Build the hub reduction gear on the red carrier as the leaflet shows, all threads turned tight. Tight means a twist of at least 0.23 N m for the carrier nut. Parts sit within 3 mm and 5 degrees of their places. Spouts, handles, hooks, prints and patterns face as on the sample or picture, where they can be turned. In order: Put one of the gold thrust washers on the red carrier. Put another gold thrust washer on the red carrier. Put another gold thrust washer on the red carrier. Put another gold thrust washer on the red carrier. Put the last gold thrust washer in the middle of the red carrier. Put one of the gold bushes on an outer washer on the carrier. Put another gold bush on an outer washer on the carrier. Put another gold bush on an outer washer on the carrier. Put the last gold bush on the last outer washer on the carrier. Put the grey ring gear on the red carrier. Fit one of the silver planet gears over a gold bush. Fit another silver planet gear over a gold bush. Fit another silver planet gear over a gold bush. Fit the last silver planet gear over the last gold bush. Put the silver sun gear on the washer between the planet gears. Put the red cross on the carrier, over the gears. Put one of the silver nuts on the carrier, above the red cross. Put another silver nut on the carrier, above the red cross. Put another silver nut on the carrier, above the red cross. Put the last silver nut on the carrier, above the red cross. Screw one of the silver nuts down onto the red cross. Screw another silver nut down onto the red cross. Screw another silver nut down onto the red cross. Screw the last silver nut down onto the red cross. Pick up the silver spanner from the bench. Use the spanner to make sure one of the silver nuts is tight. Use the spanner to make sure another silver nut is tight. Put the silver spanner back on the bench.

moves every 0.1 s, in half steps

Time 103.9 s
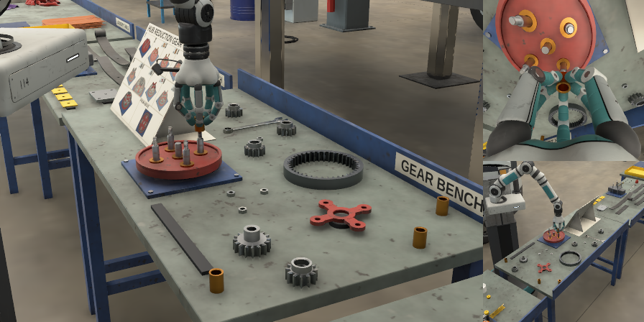C521 R472611608500600500592500539018t500483646i516495645m510514646r490514646l484495646e434466558

R499536498i487503494m491489493
R499538498
R499536498
R499532498
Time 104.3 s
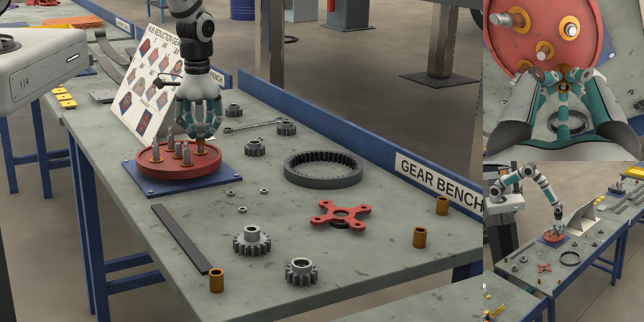C521 R472618608500600500592500539019t500483646i516495646m510514646r490514646l484495645e436472561

R499526498
R497520499
R497514499
R499506498
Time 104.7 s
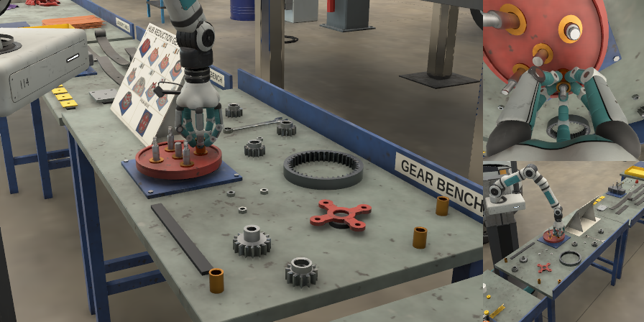C521 R472624608500600500592500539018t500483646i516495646m510514646r490514646l484495646e437476563

R499500498
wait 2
R499500498t500506497i493502496m495494496r505494496l508502496
Rt500499500i499500500m500499500r500499500l501500500
Ri501500500m500501500r500501500l499500500
Rm500501500r500501500
Rt500500499i501500500m500501500r500501500
Rt500499500i501500500m501501500r499501500l499500500
Rt500495500i505498500m503505500r497504500l495498500
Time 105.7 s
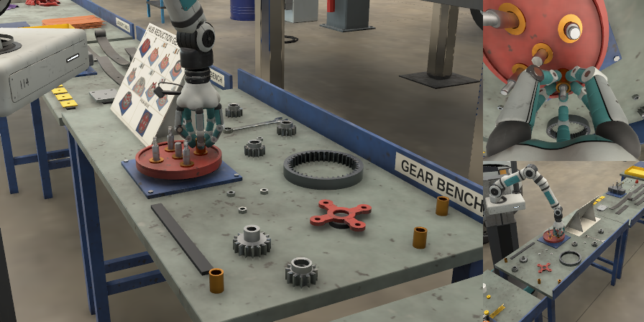C521 R472624608500600500592500539023t500481646i518494646m511516647r488516646l482494646e438476563

Rt500490500i509497500m506508500r495507500l490496500
Rt500489500i510496500m506509500r494508500l489496500
Rl493497500
Rt500497501r497504501l496499501
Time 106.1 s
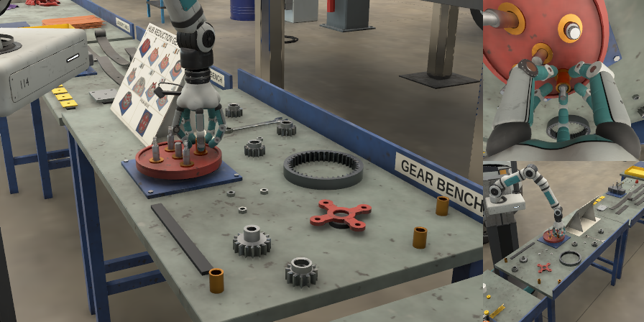C521 R472624608500600500592500539041t500471646i526491646m516523646r484522646l473491646e438476563

hold
R497490499
R497478499
R498456496
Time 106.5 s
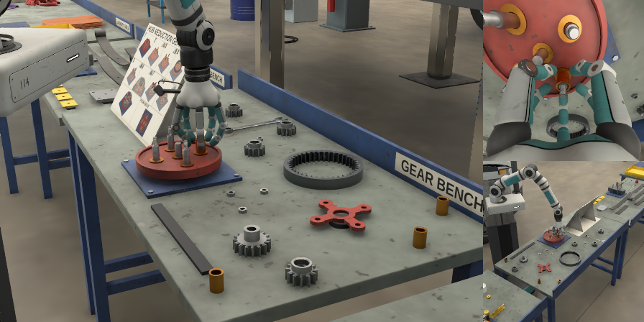C521 R472622608500600500592500539046t500469647i529490646m518525646r482525647l470490647e437475562

R500434491
R500426484
R502430474
R503442460
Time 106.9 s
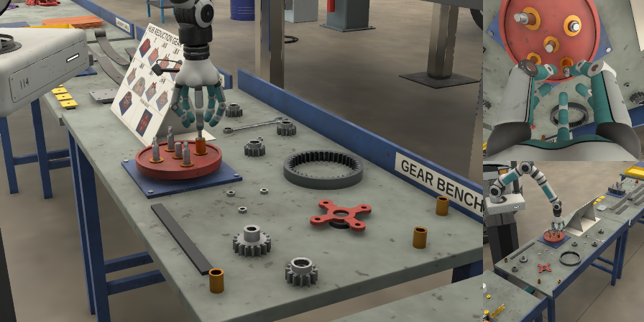C521 R472608605500600500592500540046t500469647i529490646m518525646r482525647l470490647e434464556

R506458444
R508478427
R508494416
R509506404
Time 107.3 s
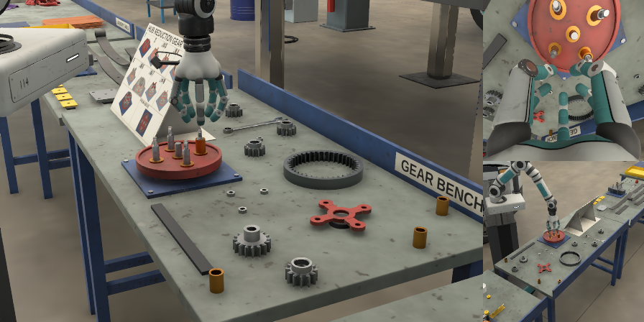C521 R474603590500600500592500539046t500469647i529490646m518525646r482525647l470490647e434456547

R511514396
R513518390
R513518390
R511518391
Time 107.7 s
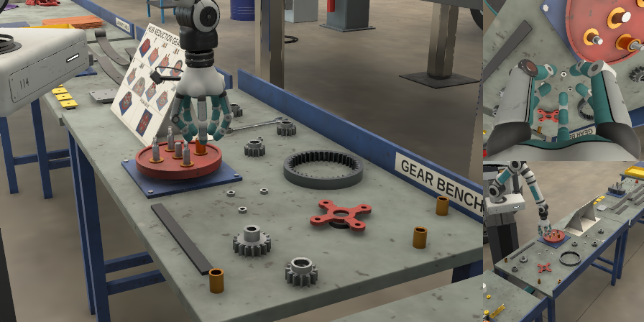C521 R477606567500600501592500539046t500469647i529490646m518525646r482525647l470490647e438454538

R511518391
R511518391
R511518391
R511518391
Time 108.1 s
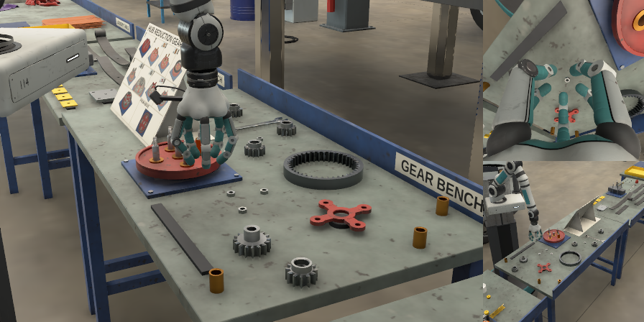C521 R479611544500600501592500540046t500469647i529490646m518525646r482525647l470490647e445454527

R512518393
R511518391
R511518391
R511518391
